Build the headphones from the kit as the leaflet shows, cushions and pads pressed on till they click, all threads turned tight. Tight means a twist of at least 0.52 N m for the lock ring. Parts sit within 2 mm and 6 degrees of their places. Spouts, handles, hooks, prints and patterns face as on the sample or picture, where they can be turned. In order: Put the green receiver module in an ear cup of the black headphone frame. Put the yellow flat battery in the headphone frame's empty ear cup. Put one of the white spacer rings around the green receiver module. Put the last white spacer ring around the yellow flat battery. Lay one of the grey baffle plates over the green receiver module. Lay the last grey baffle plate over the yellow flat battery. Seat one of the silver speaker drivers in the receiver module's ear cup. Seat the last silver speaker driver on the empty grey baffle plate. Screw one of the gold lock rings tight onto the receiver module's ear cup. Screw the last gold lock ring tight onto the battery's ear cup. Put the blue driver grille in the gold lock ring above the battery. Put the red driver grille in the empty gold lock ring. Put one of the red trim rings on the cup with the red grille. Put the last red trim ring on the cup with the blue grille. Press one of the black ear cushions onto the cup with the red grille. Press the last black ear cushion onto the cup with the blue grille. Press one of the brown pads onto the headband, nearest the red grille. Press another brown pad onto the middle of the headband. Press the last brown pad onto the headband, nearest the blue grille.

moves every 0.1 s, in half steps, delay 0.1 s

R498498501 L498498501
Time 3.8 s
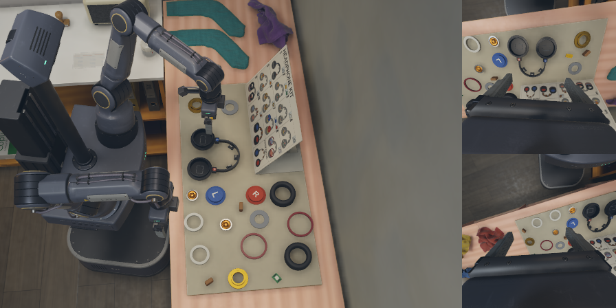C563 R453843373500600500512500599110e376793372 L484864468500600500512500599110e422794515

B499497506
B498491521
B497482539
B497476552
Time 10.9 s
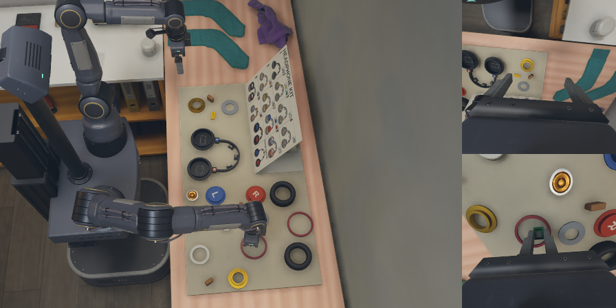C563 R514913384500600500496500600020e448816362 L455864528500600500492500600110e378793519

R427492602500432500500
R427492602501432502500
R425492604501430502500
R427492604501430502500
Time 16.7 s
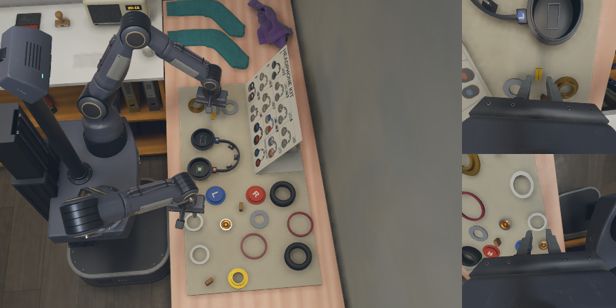C563 R466893391500600500400500507028e407797356 L484915504500600500402500519030e426803510

L499526502
L498532501500498500500
L500524500
L498514501
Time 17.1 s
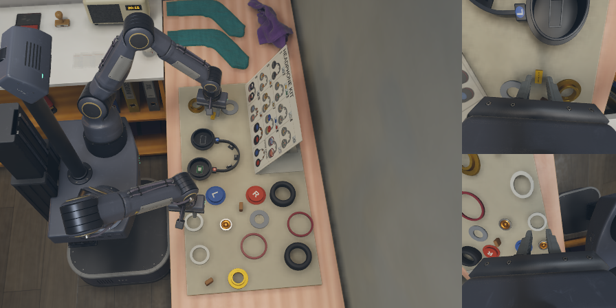C563 R466893391500600500400500507028e407797356 L484920504500600500401500517030e430805509

L498508501
hold
hold
L500498500500500500481
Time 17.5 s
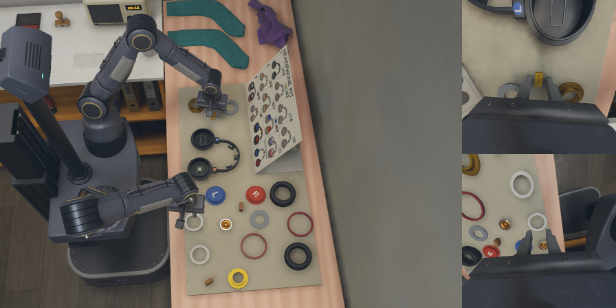C563 R466893391500600500400500507028e407797356 L484922504500600500401500517030e430806509

hold
hold
hold
hold
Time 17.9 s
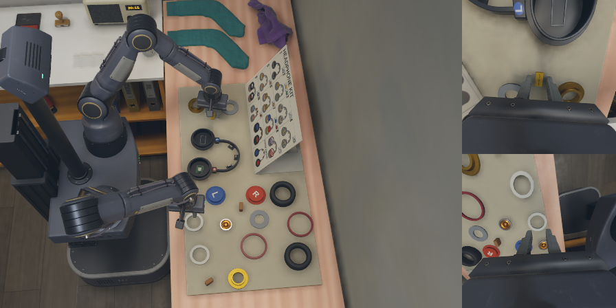C563 R466893391500600500400500507028e407797356 L484922504500600500401500517016e431806509

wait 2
L498498499500500500495
hold
L498498501
hold
L498494501
L498476499502508499500
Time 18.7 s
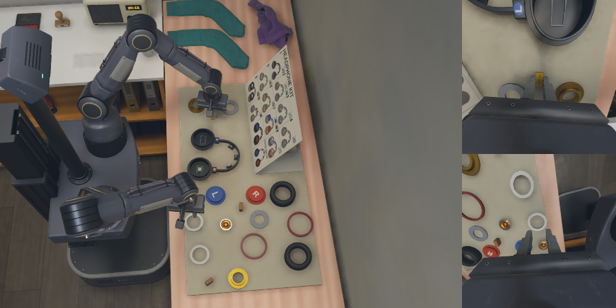C563 R466893391500600500400500507028e407797356 L484921504500600500401500517015e430806509

L496458493501520498500
L493456481499552498500
L489466474500586500500
L487480468501602502500
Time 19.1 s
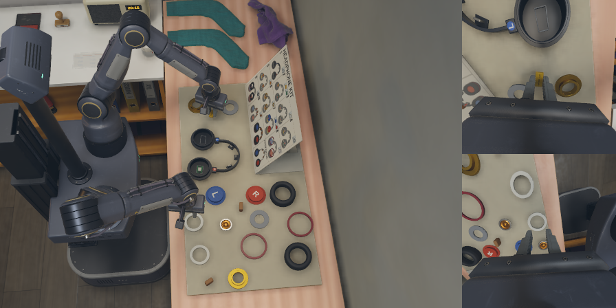C563 R466893391500600500400500507028e407797356 L483913501501600500414500551015e425803511

L488488464500608500500
L486492465500610500500
L486490466500612500500
L486490466500610500500
